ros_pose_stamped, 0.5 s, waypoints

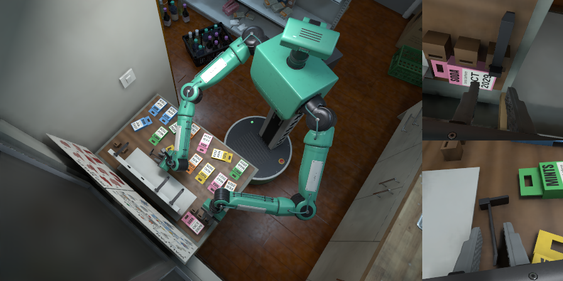R 750 -125 29, 36 -69 -63, -88 -47 1, 28. L 697 321 90, 47 16 -87, -32 95 0, 34. Base. Camera 745 407 1441, -20 -30 -93, -85 53 1
right_pose: {position: {x: 0.7503, y: -0.1246, z: 0.0287}, orientation: {x: 0.774, y: -0.463, z: 0.367, w: 0.226}}
right_gripper: {position: 0.0284}
left_pose: {position: {x: 0.6973, y: 0.3208, z: 0.0903}, orientation: {x: -0.158, y: 0.953, z: 0.040, w: 0.255}}
left_gripper: {position: 0.0342}
base: {forward: 0.0000, left: 0.0000, turn_left: 0.000}

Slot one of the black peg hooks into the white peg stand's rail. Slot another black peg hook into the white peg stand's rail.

right_pose: {position: {x: 0.7496, y: -0.1245, z: 0.0276}, orientation: {x: 0.775, y: -0.463, z: 0.368, w: 0.225}}
right_gripper: {position: 0.0004}
left_pose: {position: {x: 0.6968, y: 0.3200, z: 0.0903}, orientation: {x: -0.157, y: 0.953, z: 0.044, w: 0.256}}
